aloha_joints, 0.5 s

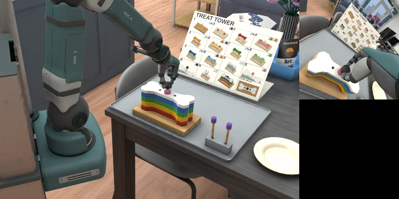R joints -25 0 133 10 0, 448 196 165, 0 0 -100, 91 42 0, 15, tips 15 26 124, 16 67 126, 7 44 63. Torso joints 518. Base. Camera -29 -864 834, 30 79 -54, 94 -35 2
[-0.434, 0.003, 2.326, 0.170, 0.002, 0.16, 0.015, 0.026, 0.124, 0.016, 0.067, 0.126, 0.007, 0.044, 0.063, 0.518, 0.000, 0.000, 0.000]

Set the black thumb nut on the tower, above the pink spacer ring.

[-0.434, 0.018, 2.335, 0.145, 0.003, 0.00, 0.017, 0.036, 0.122, 0.017, 0.057, 0.123, 0.007, 0.045, 0.062, 0.518, 0.000, 0.000, 0.000]
